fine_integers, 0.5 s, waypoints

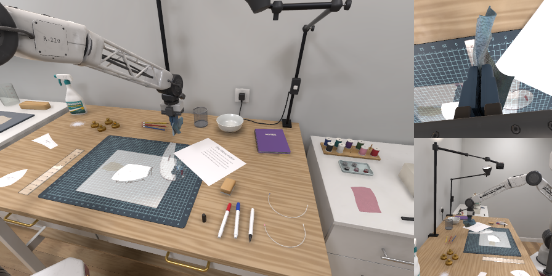R 693 435 132, 0 0 -100, 73 -68 0, 2. Camera 384 -425 624, 41 73 -55, 86 -51 -3
69332,43474,13239,-28807,-12501,68,246

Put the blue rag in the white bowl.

89084,41660,13307,-28829,-12508,1,418
